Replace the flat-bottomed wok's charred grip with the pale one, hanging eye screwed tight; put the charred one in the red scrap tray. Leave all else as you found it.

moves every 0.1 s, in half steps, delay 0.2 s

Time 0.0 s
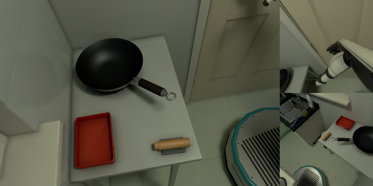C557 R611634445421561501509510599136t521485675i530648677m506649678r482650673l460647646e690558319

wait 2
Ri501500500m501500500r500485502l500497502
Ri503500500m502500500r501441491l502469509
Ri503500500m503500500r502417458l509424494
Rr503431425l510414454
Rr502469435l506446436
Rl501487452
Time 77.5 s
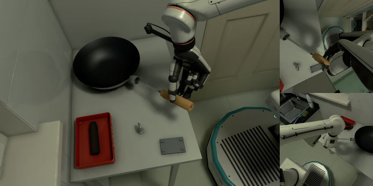C557 R521668352473573438562563547027t521545676i533593678m508593677r486561579l469560572e616561354

hold
R507496495
R513494489
R518492485
R518492487
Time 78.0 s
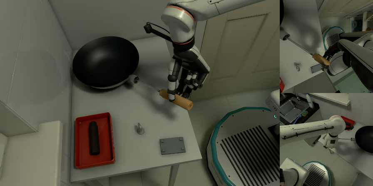C557 R521668352472574438562563547027t522545676i533593678m508592677r486561579l469560572e616561354

R512496491
Rt503531488m500484493
R502498499
hold
R501498502
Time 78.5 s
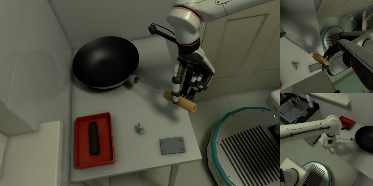C557 R524667349472574438562563547027t522545676i533593678m508592677r486561579l469560572e620560352

R493502505500498500500
R484506508501496502500
R481508512
R484506515
R487504516
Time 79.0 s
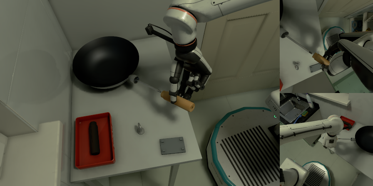C557 R521668351473574438560563549027t522545676i533593678m509592677r486561579l469560572e618561353

R486504514501500502500
R491502510
hold
hold
hold
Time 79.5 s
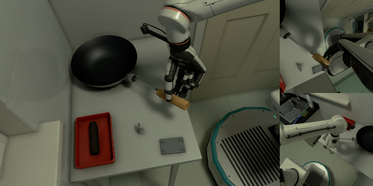C557 R518670353473574438560563549027t521545675i533593678m509592677r486561579l469560572e614563354

R507496495
R515494488
R520492484
R518492487
R512494491
hold
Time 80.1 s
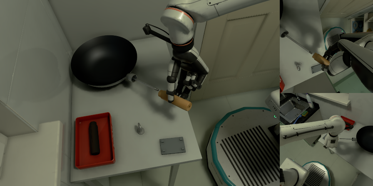C557 R520669351473574438560563549027t522545676i533593678m509592677r486561579l469560572e616561353

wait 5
Rt502531488
hold
hold
R495496508
R487496518499502498500
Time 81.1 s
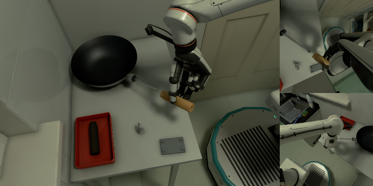C557 R522668350473574438560563549027t522545675i533593678m509592677r486561579l469560572e617561353

R484498521
R484502519
R484504515
R486504514
R491502510
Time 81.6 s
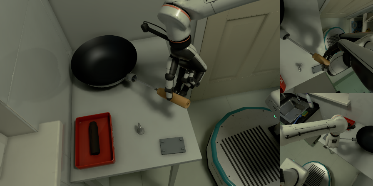C557 R518668354473574438561563548027t521545675i533593678m509592677r486561579l469560572e614563355

hold
hold
hold
R507496495
R513494489
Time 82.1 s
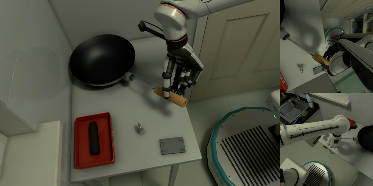C557 R516669356473574438561563548027t520545675i533592678m509593677r486561579l469560572e612564355

R518492485
R518492485
R514494491
hold
hold
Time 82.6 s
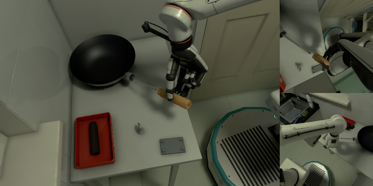C557 R520668353473574438561563548027t520545675i533593678m509593677r486561579l469560572e615562354

Rt505531489
R498498501
R491498504500502500500
R481498505499504498500
R478500510499504498500
R480502514
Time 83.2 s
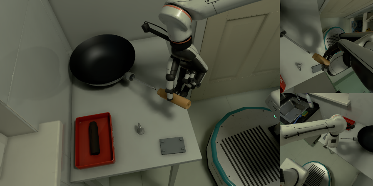C557 R519668353472574438561563548027t522545675i533593678m509592677r486561579l469560572e615562354

R484502515
R484504515
R491502510
hold
hold
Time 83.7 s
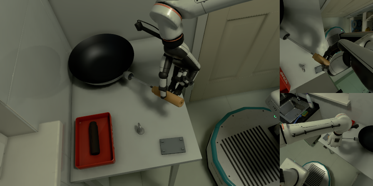C557 R513669356472574438563562546027t521545675i533593678m509592677r486561579l469560572e609565356

R509496495
R515494488
R518492485
R518492485
hold
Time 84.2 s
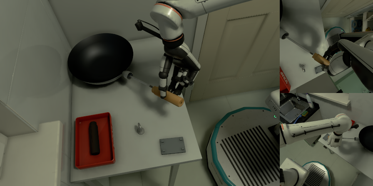C557 R514668356472574439563562546027t522545675i533593678m509592677r486561579l469560572e610564355

hold
R503498501
hold
hold
R503498501495502504500
R503500503489504511500
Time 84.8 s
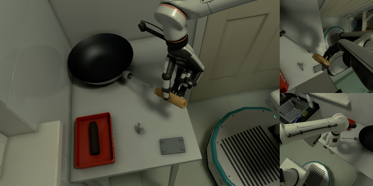C557 R516668354472574439563562546027t522545675i533593678m509592677r486561579l469560572e612563355

R505502507483506517500
R505502509475508524500
R508504510470510528500
R510506509466510530500
R508508505465512532500
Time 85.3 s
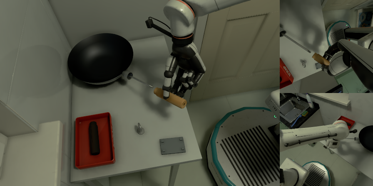C557 R516668354461561431556575535027t522545675i533593678m509592677r486561579l469560572e617561357

R508508503467514532500
R510510503468512529500
R508508503471510526500
R505506502479508519500
R504502500488506513500
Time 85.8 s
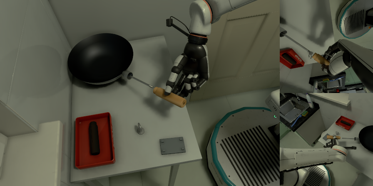C557 R517668354441523422533594503027t522545675i533593678m509592677r486561579l469560572e622560362

R504502499494504507500
R502500499
hold
hold
R498500505
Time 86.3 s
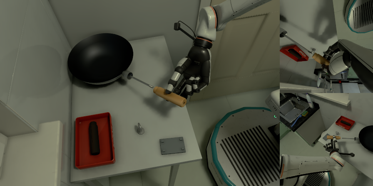C557 R517669355436508423523597491027t522545675i533593678m509592677r486561579l469560572e621561364

R493500511
R492500512
R493500511
R497500508
hold
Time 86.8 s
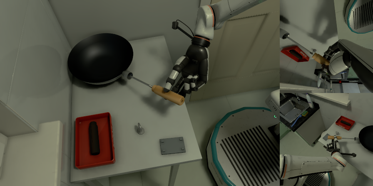C557 R515669357436508423523597491027t522545675i533593678m509592677r486561579l469560572e619562366

hold
hold
R499500503
R495500504
R494500507
R496500506
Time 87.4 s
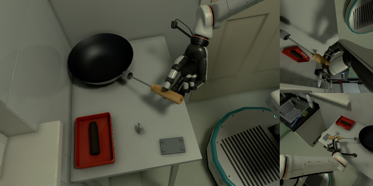C557 R515669358436508423523597491027t522545675i533593678m509592677r486561579l469560572e618563366

R497500503
hold
hold
hold
R493502509
R481506518
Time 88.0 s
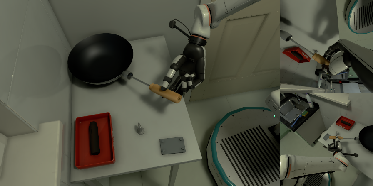C557 R513670359436508423523597491027t522545675i533593678m509592677r486561579l469560572e617563367

R468510529
R460512536
R457514540
R457514540t502531489
R456514542
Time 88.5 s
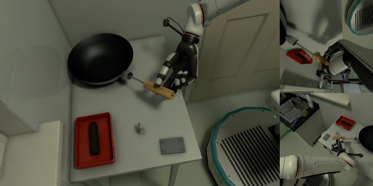C557 R507672365436508423523597491027t522545675i533593678m509592677r486561579l469560572e611567372

R458514542
R461512538
R465510532
R475506524
R484504515
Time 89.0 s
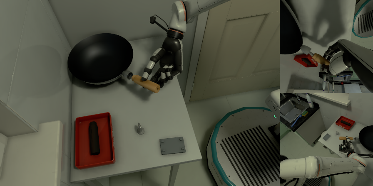C557 R495677377437508423523597491027t521545675i533593678m509592677r486561579l469560572e601577379

R487502511
R489502511t502523492i499488496m499488495
Rt501508498i500496499m500496499
R500498500t500499500i500501500m500501500
Rt500499500i500501500m500501500
